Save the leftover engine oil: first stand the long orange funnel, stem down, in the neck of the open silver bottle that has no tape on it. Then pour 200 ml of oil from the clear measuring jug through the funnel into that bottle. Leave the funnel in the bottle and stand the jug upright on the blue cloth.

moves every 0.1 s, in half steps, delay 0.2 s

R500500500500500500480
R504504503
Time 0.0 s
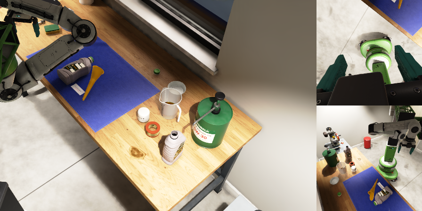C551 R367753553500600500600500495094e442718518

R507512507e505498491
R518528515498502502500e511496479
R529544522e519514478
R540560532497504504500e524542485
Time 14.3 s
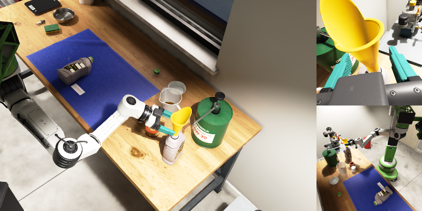C551 R541801466592536482480502402074e434777411

R444508541505504521500e511496510
R460516555508502529500e528496530
R477524564510502534500e539494541
R498534574511502536500e549492557
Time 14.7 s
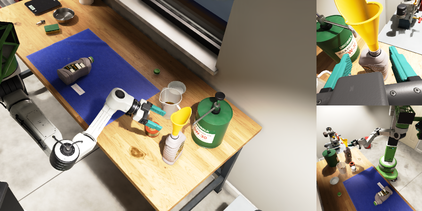C551 R527801473588544482479503402074e433777410

R516540581511502536500e555492572
R531544589512502534500e555496584
R538546592514500534500e552498592
R540546594513500536500e550492597
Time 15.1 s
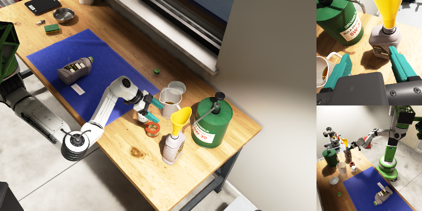C551 R526808488574566486477505403074e442775421

R538544594513500536500
R534542593512498534500
R528540590512498534500
R520534581510500532500e524484606
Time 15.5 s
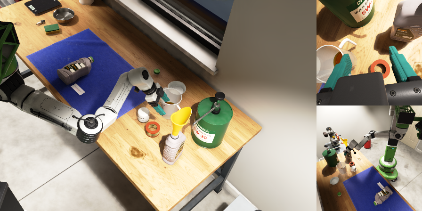C551 R534818507554584492475507404074e453774442

R513526568507500527500e516480595
R510516546504500519500e509484572
R506510529503500510500
R502504514503500504500
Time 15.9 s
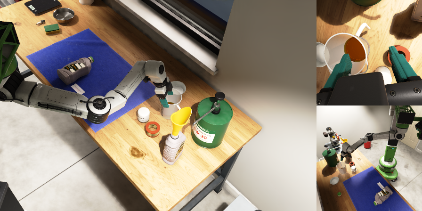C551 R538825524534594498473508404074e458771464

hold
R500500498
hold
hold
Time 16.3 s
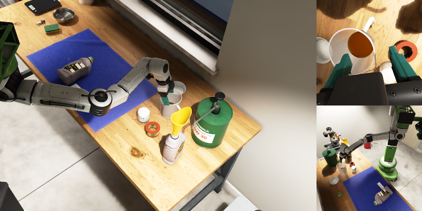C551 R539827529529596500473508404074e459771471

hold
R500508500500500500492
R502518500
R502534500
R504544499
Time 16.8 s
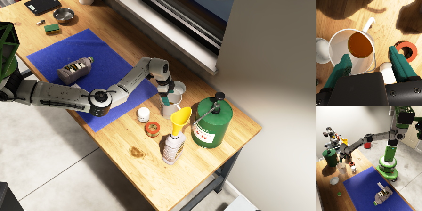C551 R539827528529596500473508404074e459771471

R504550499
R506548499500500500492
R504546501
R504544501500500500492e494512515
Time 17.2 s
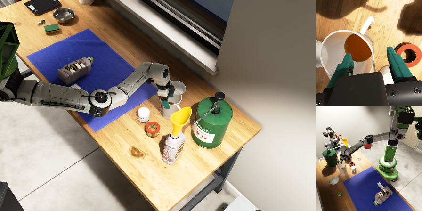C551 R540837528529596500473508404062e457776474

R504538499
R504534501
R502526500
R500516500
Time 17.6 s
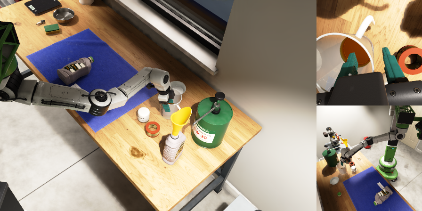C551 R541846528528596500473508404050e456779478

hold
hold
hold
hold
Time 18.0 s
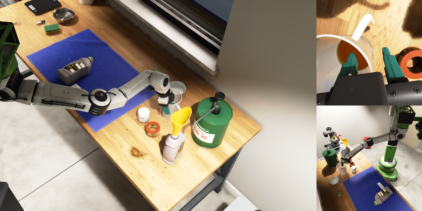C551 R541849528528596500473508404050e456780479

R500500500500500500492
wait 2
R500498500
hold
R500498500500500500492
hold
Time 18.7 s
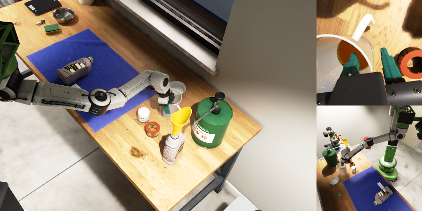C551 R541849528528596500473508404042e456780479

R500500500500500500492
hold
R500500500500500500492
hold
